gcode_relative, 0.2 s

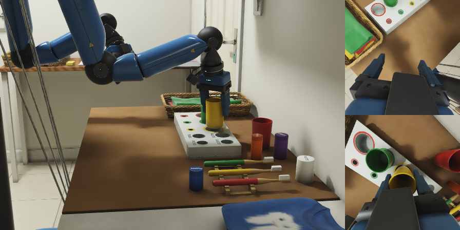R 481 -406 99, 20 7 -98, 31 -95 0, 59. L 377 -58 156, 8 -57 -82, -99 -15 1, 94. Base. Camera -384 -1379 447, 56 78 -27, 81 -58 0

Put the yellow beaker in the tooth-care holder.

T1 G91 G1 X-0.2 Y0.7 Z0.0 A0.2 B0.4 C0.3 S54.5
